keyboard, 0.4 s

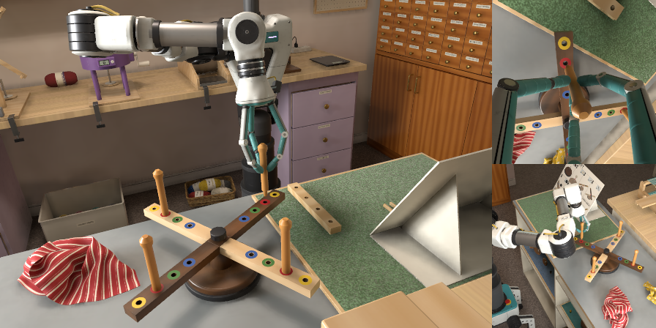R 18 403 765, 8 97 -21, 33 -23 -92, 10, tips 0 -12 198, 9 6 198, -10 6 198. Base. Camera 588, -3 46 89, 100 6 0

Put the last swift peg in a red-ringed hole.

> a1 f7 w1 z3
